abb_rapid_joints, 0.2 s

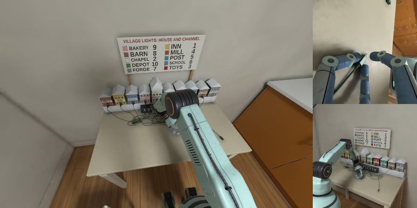R joints -12 56 79 146 -85 32, 423 -43 820, -49 -65 -58, -85 22 47, 22, tips 0 -18 145, 17 10 146, -17 10 146. Torso joints 253. Base. Camera 54 198 1503, 69 -10 -71, -14 -99 0
MoveAbsJ [-11.6,56.0,79.0,145.6,-84.7,32.5], vmax, fine, tool0;
g_MoveTo 22.0;
Set_thumb [0.0,-17.9,145.3];
Set_index [17.0,10.0,146.1];
Set_middle [-16.9,9.6,146.3];
Set_torso [252.8];
Set_base [0.0,0.0,0.0];

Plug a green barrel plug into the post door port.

MoveAbsJ [-11.6,56.1,79.0,145.7,-84.5,32.4], vmax, fine, tool0;
g_MoveTo 22.3;
Set_thumb [0.0,-18.6,147.2];
Set_index [16.4,9.3,146.3];
Set_middle [-14.9,8.6,146.8];
Set_base [0.2,0.0,0.0];
